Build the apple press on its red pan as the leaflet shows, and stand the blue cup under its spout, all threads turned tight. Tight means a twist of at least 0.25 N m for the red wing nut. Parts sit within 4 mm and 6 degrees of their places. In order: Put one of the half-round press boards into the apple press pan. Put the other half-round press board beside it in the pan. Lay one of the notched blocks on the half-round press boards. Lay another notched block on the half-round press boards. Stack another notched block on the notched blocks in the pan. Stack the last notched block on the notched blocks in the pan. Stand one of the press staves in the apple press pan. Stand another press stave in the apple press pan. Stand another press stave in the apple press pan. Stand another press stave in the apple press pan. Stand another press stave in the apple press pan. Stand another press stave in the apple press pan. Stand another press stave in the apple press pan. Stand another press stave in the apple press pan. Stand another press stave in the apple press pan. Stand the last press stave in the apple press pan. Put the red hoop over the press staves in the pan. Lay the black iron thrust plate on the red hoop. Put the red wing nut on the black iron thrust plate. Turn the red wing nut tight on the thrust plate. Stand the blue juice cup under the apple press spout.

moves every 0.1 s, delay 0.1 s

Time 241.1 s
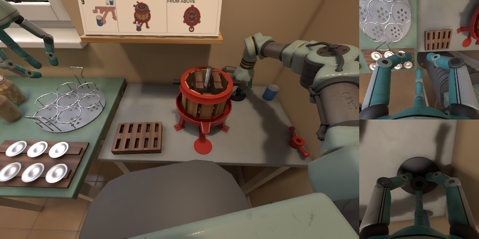C551 R574625399502600504565496576033t500476646i520512646m477513647e590549330 L414549332514599509586484549037t500527646i522487646m477487646e376509266 E489551

Ri465480473m538478470
R501491496m538479471
R503475493500499499500t500528483i466480474
R504453487
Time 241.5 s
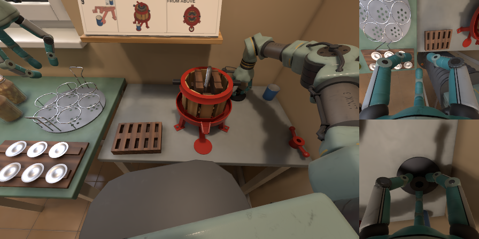C551 R574624398502600503565496576032t500477645i520511645m478513646e591548329 L414549332514599509586484549037t500527646i522487646m477487646e375509265 E489551

R503431480
R500418473500501500500
R496413470500502500500
R490414469i465481474m536477472
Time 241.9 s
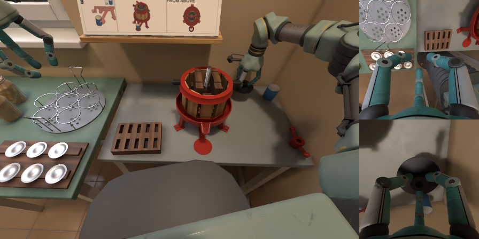C551 R575601391502600504565496576032t500477645i521511645m479514646e599534323 L414548332514599509586484549037t500527646i522487646m477487646e375509265 E489551

R483418467500500500500
R476422462499496500500
R470427457499491499500
R465433452499485499500
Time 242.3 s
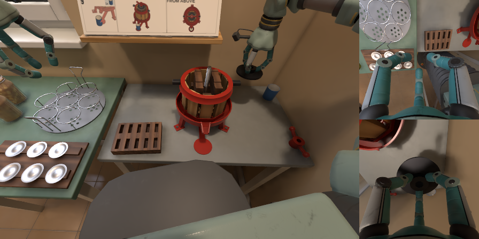C551 R568576380502600504563495578032t500477645i520511645m478513646e602519315 L414549332514599509586484549037t500527646i522487646m477487646e375509265 E489551

R459439448500478500500
R452447446500472500500
R445456446500467500500
R436469454499466500500
